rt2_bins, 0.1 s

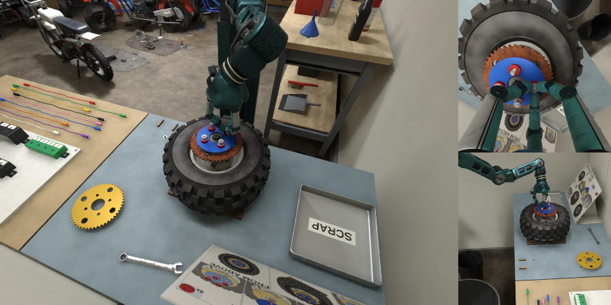R 587 84 218, 0 0 -100, -13 99 0, 10, tips 0 -13 152, 11 6 153, -12 7 152. Base. Camera 995 174 615, -63 -13 -77, -22 98 1

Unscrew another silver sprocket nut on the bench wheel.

0 128 128 128 128 128 165 255 128 129 128 126 127 127 130 127 127 128 128 128
